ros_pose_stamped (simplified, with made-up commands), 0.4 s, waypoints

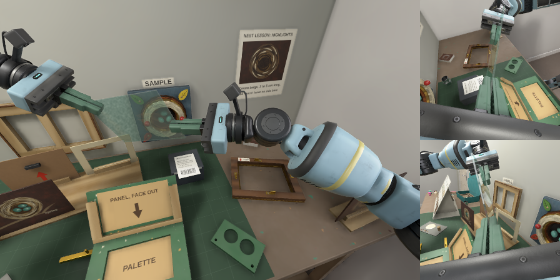R 501 166 315, -3 100 -8, 95 5 30, 2. L 480 345 354, 20 -85 -50, -95 -5 -30, 2. Base. Camera 184 18 522, 79 17 -59, 21 -98 0
right_pose: {position: {x: 0.5012, y: 0.1658, z: 0.3149}, orientation: {x: -0.428, y: -0.599, z: -0.540, w: 0.408}}
right_gripper: {position: 0.0018}
left_pose: {position: {x: 0.4797, y: 0.3450, z: 0.3542}, orientation: {x: 0.575, y: -0.646, z: 0.441, w: 0.239}}
left_gripper: {position: 0.0021}
base: {forward: 0.0000, left: 0.0000, turn_left: 0.000}

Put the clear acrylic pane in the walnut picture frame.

right_pose: {position: {x: 0.5010, y: 0.1657, z: 0.3148}, orientation: {x: -0.427, y: -0.600, z: -0.540, w: 0.408}}
right_gripper: {position: 0.0001}
left_pose: {position: {x: 0.4798, y: 0.3451, z: 0.3544}, orientation: {x: 0.579, y: -0.643, z: 0.442, w: 0.237}}
left_gripper: {position: 0.0189}
base: {forward: -0.0001, left: -0.0001, turn_left: 0.000}
